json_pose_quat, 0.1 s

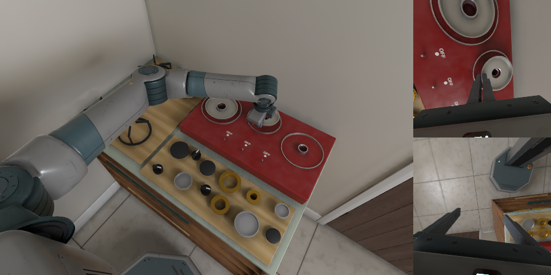R 360 -357 296, -1 0 -100, 0 100 0, 128. L 778 226 110, 30 9 -95, 92 25 31, 5. Base. Camera 256 -64 827, 36 43 -83, 77 -64 0
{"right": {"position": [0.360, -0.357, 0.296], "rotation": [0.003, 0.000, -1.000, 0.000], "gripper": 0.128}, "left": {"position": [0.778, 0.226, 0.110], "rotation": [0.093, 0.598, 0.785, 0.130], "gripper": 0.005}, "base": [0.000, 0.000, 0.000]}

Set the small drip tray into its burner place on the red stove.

{"right": {"position": [0.361, -0.357, 0.296], "rotation": [0.003, 0.001, -1.000, 0.001]}, "left": {"position": [0.778, 0.227, 0.092], "rotation": [0.088, 0.599, 0.785, 0.130], "gripper": 0.000}, "base": [0.000, 0.000, 0.001]}
